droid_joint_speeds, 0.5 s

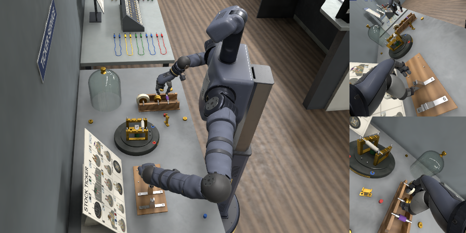R joints -36 51 6 143 27 -61 28, 321 -274 150, 0 0 -100, 98 21 0, 17, tips 15 25 124, 15 70 125, 6 44 74, -10 40 66, -21 39 59. L joints 41 88 -80 118 109 -34 -69, 320 308 118, 0 0 -100, -24 97 0, 38, tips 15 -21 124, 24 -73 125, 6 -73 125, -10 -40 66, -21 -39 60. Torso joints 829. Base. Camera 251 1100 1311, -1 -72 -70, -99 -7 8

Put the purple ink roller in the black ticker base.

[-0.51, -0.04, 0.29, -0.39, 0.16, 0.66, -0.34, 0.82, 0.000, 0.000, 0.000, 0.000, 0.000, 0.000, 0.000, 0.000, 0.000, 0.000, 0.000, 0.000, 0.000, 0.000, 0.000, 0.00, 0.00, 0.00, 0.00, -0.01, 0.00, 0.01, 0.61, 0.000, 0.000, 0.000, 0.000, 0.000, 0.000, 0.000, 0.000, 0.000, 0.000, 0.000, 0.000, 0.000, 0.000, 0.000, 0.000, 0.000, 0.000, 0.000]
